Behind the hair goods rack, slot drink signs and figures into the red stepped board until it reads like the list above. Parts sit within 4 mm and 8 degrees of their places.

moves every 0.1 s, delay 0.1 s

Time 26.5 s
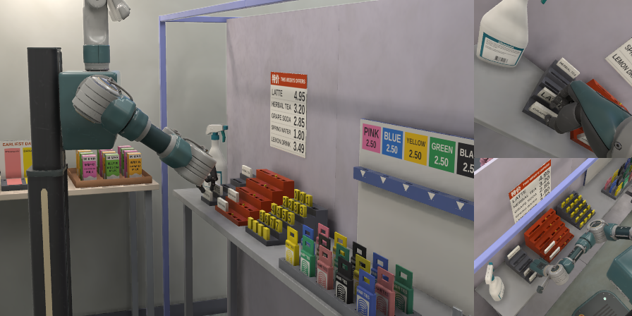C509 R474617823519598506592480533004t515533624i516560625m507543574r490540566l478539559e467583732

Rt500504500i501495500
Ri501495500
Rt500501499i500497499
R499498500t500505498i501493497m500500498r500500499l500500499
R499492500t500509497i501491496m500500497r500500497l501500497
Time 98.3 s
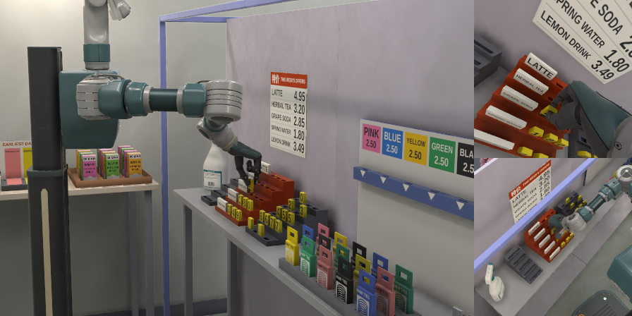C509 R510599775512599503595488529000t515538624i516558625m506545562r490542556l478541551e491530686

R500506499501497497500
R501509498
R502508499
R500508500500500499500
R498507501
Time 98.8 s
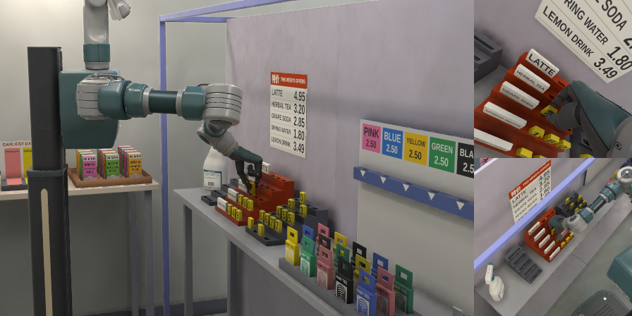C509 R512603774515599505594484531000t515538624i516558625m506545562r490542556l478541551e490533685

hold
R499502501
R499500501
hold
hold
hold
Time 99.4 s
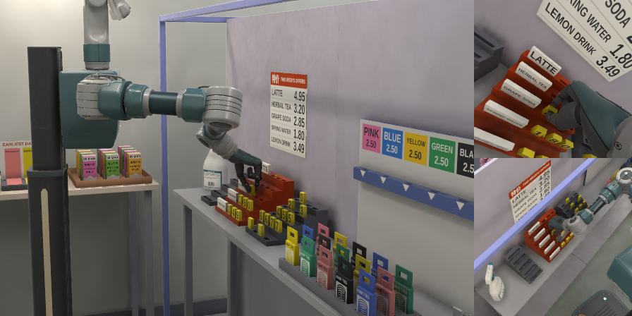C509 R511604774515599505594484531000t515538624i516558625m506545562r490542556l478541551e490534685

Re499506499
Re497521493
Re495532490
Re493538490
Re491538492
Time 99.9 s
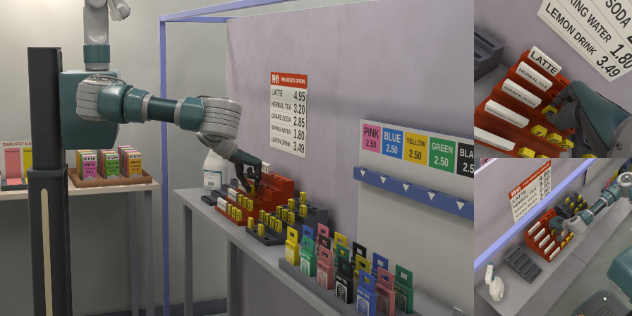C509 R511604774515599505594484531000t515538624i516558625m506545562r490542556l478541551e489541683

Re490537494
Re488537495
Rt501506498i501494498r500501500e488534497
Rt500502499i500498499r500501500
Rt500499500i500501500r500499500
